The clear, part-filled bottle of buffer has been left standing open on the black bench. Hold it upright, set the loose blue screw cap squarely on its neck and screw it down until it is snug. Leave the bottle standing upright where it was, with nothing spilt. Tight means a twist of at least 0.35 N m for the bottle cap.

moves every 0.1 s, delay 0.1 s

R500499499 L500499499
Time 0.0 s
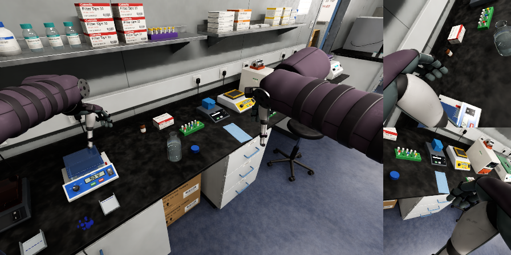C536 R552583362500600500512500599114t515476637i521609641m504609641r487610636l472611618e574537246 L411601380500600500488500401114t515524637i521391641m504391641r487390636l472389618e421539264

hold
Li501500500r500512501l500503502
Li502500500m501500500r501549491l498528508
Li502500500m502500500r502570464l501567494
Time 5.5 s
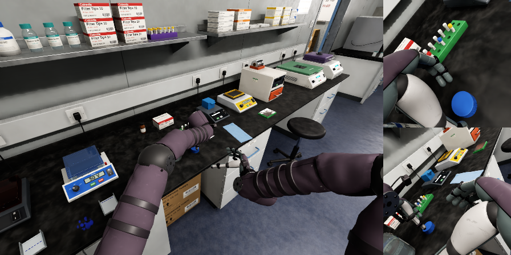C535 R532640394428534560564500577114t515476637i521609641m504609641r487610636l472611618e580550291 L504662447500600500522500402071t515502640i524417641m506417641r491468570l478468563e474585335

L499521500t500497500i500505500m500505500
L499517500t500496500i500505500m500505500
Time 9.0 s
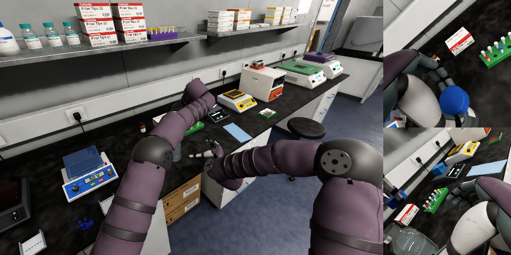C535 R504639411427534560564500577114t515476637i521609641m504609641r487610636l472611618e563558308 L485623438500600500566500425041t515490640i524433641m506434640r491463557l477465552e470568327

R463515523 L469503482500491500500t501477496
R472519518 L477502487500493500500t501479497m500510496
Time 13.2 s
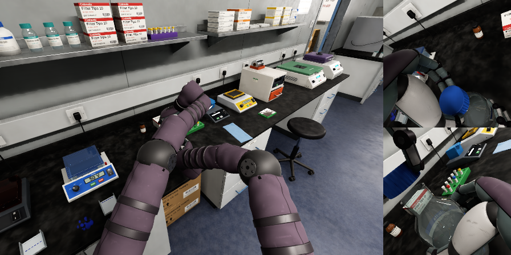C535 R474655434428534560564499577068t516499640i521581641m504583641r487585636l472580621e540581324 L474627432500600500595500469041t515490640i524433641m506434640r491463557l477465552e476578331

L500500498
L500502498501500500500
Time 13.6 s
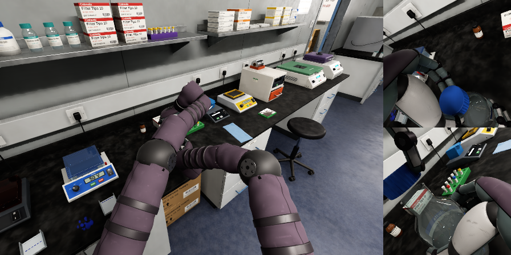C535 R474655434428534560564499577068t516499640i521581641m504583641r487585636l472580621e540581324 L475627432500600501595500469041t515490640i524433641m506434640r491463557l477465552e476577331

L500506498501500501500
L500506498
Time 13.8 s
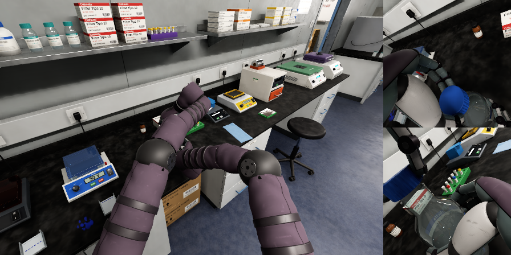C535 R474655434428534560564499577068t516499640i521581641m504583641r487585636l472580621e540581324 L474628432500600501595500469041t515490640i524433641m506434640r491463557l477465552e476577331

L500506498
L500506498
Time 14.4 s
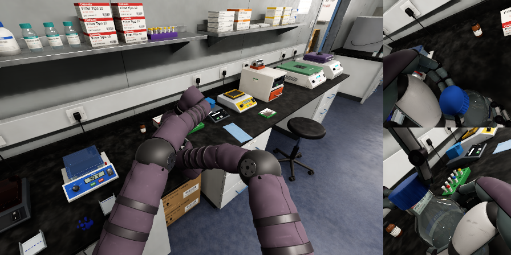C535 R474655434428534560564499577068t516499640i521581641m504583641r487585636l472580621e540581324 L474632432499600501595501469041t515490640i524433641m506434640r491463557l477465552e475576330

L500506499
L500505498
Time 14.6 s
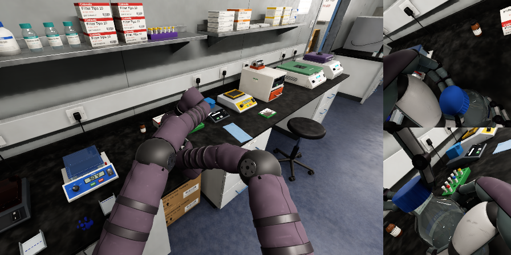C535 R474655434428534560564499577068t516499640i521581641m504583641r487585636l472580621e540581324 L474633432499600501595501469041t515490640i524433641m506434640r491463557l477465552e475576330

hold
Lt501477496i499512496
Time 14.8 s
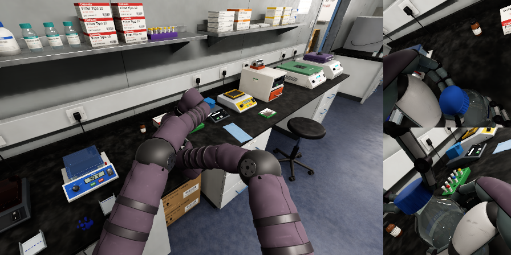C535 R474655434428534560564499577068t515499640i521581641m504583641r487585636l473580621e540581324 L474634432499600502595501469041t515490640i524433641m506434640r491463557l477465552e475576330

Lt501474496i498514496m500511496
Lt501471495i498515495m500513495
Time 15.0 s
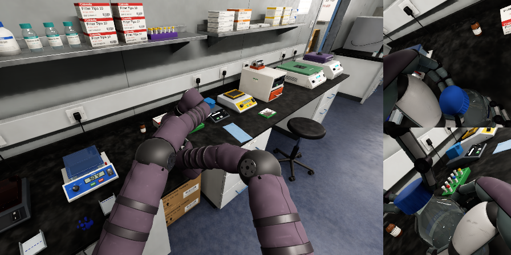C535 R474655434428534560564499577068t515499640i521581641m504583641r487585636l473580621e540581325 L474634432499600502595501469041t515490640i524434641m506434640r491463557l477465552e475576330

Lt502470494
L501501499500501500500
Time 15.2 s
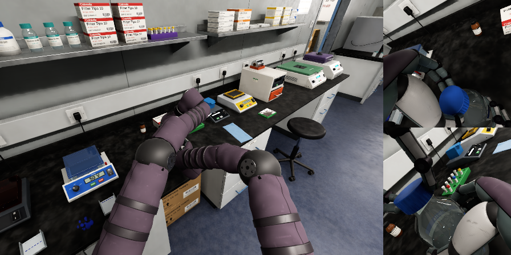C535 R474655434428534560564499577068t515499640i521581641m504583641r487585636l473580621e540581325 L474634432499600502595501469041t515490640i524434641m506434640r491463557l477465552e475576330

L501501499499506500500
L501501499499513500500
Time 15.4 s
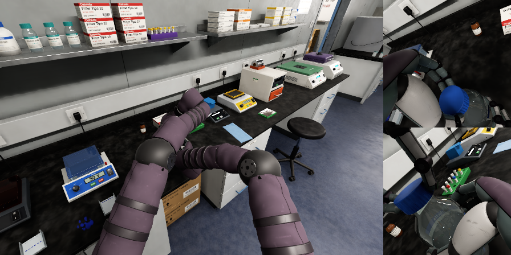C535 R474655434428534560564499577068t515499640i521581641m504583641r487585636l473580621e540581325 L474634432499600502595501469041t515490640i524434641m506434640r491463557l477465552e475576330

L500501500499524500500
L500501500499533500500
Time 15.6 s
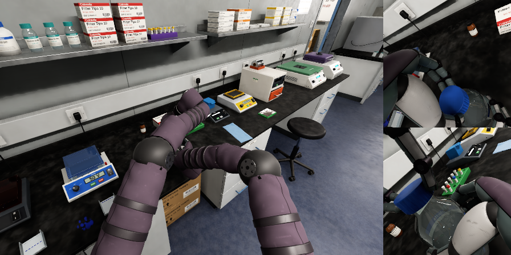C535 R474655434428534560564499577068t515499640i521581641m504583641r487585636l473580621e540581325 L474634432499600501591501458041t515490640i524434641m506434640r491463557l477465552e473572328

L501501500499542500500
L501501500500549500500e461464479
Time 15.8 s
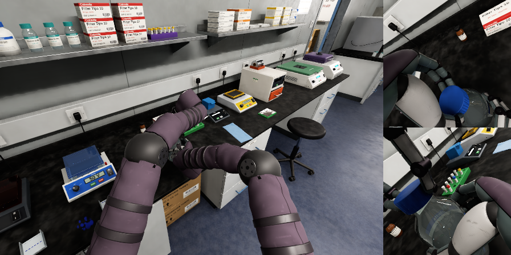C535 R474655434428534560564499577068t515499640i521581641m504583641r487585636l473580621e540581325 L474634433499600500583501445041t515490640i524434640m506434640r491463557l477465552e472569327

Rt498529498m501490498r501496500l500498500 L501501499500554499500
L501501499500556499500
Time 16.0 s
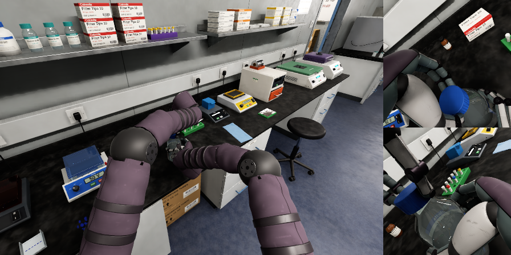C535 R474655434428534560564499577068t515499640i521581641m504583641r487585636l473580621e540581325 L474634433499600500559500419041t515490640i524434640m506434640r491463557l477465552e462560322

L502501499500557499500
L503501499501557500500
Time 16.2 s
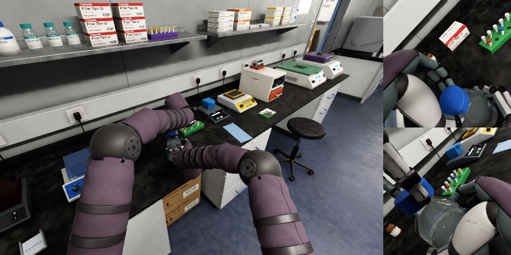C535 R474655434428534560564499577068t515499640i521581641m504583641r488585636l472580621e540581325 L475634433500600499538500408041t516490640i524434640m506434640r491463557l477465552e459558321

L503501499501556499500
L502501498500555499500
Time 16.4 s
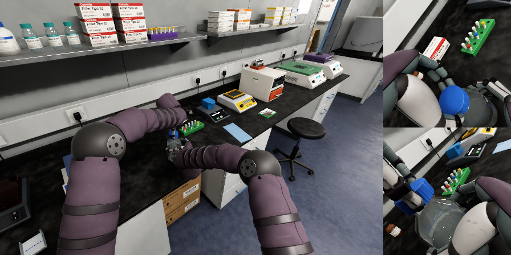C535 R474655434428534560564500577068t515499640i521581641m504583641r488585636l472580621e540581325 L475634433499600500499500400041t516490640i524433640m506434640r491463557l477465552e447557320

L502501498500554499500
L502501498500554499500
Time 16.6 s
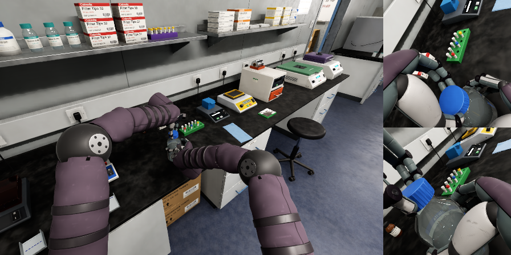C535 R474655434428534560564500577068t515499640i521581641m504583641r488585636l472580621e540581325 L475634433499600500469499405041t516490640i524433640m506434640r491463557l477465552e439560322

L502501498500550499500
L501501498500546499500
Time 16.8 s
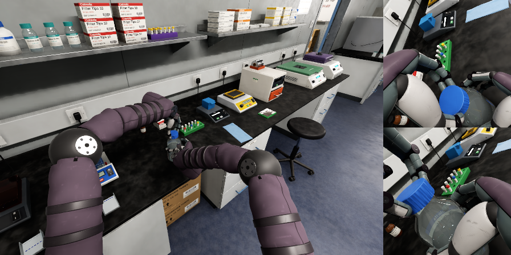C535 R474655434428534560564500577068t515499640i521581641m504583641r488585636l472580621e540581325 L476634433499600500443499418041t516490640i524434640m506434640r491463557l477465552e432566325

L501501498500538499500
L501501498500530499500
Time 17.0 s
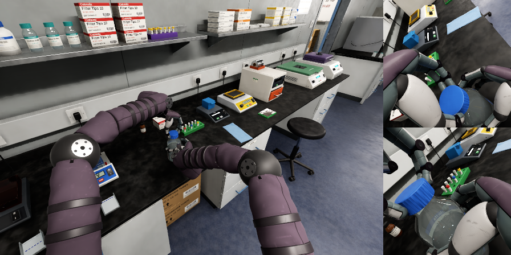C535 R474655434428534560564500577068t515499640i521581641m504583641r488585636l472580621e540581325 L476634433499600501429500430041t516490640i524434640m506434640r491463557l477465552e430569327

L501501498500519499500
L500501498499510499500
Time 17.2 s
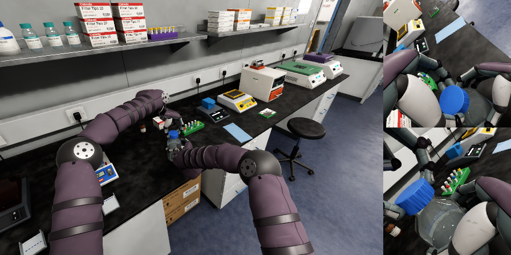C535 R474655434428534560564500577068t515499640i521581641m504583641r488585636l472580621e540581325 L476634433500600501417500444041t516490640i524434640m506434640r491463557l477465552e429576331

hold
hold
